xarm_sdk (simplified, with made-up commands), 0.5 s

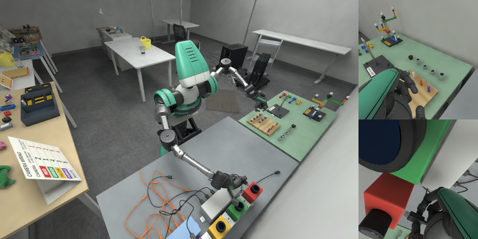R 703 -115 978, 25 97 -7, -6 -5 -100, 1, tips 20 33 107, 20 54 109, 7 45 62, -10 43 56, -22 42 51. L 441 471 990, 44 -20 -88, -42 -91 0, 14, tips 17 -27 107, 17 -68 108, 6 -43 74, -10 -40 66, -21 -39 59. Base. Camera 780 -635 1748, -58 46 -68, 60 80 2
right.set_servo_cartesian([702.6, -114.8, 977.5, -93.9, 2.8, -14.6])
right.set_gripper_position(12)
right.move_thumb(19.8, 33.1, 106.8)
right.move_index(20.3, 53.6, 108.7)
right.move_middle(6.7, 45.1, 62.5)
right.move_ring(-10.1, 42.6, 55.8)
right.move_little(-22.0, 42.0, 50.9)
left.set_servo_cartesian([440.6, 470.8, 989.9, -179.7, -28.9, -25.0])
left.set_gripper_position(120)
left.move_thumb(16.7, -27.0, 106.5)
left.move_index(17.3, -67.9, 108.2)
left.move_middle(6.0, -43.2, 73.8)
left.move_ring(-9.8, -40.0, 66.5)
left.move_little(-21.5, -39.4, 59.0)
base.move(0.0, 0.0, 0.0)

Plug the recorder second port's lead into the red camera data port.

right.set_servo_cartesian([704.8, -116.1, 977.2, -94.0, 2.7, -15.0])
right.set_gripper_position(0)
right.move_thumb(18.8, 36.1, 103.8)
right.move_index(20.9, 44.1, 102.6)
right.move_middle(6.7, 45.1, 62.4)
right.move_ring(-10.2, 42.8, 55.4)
right.move_little(-21.3, 41.2, 51.4)
left.set_servo_cartesian([440.2, 470.3, 990.4, -179.7, -28.9, -25.1])
left.set_gripper_position(119)
left.move_thumb(16.8, -27.1, 106.5)
left.move_index(17.1, -68.1, 108.2)
left.move_middle(6.0, -43.2, 74.0)
left.move_ring(-9.8, -39.9, 66.4)
left.move_little(-21.5, -39.4, 58.8)
base.move(-0.1, 0.0, 0.0)
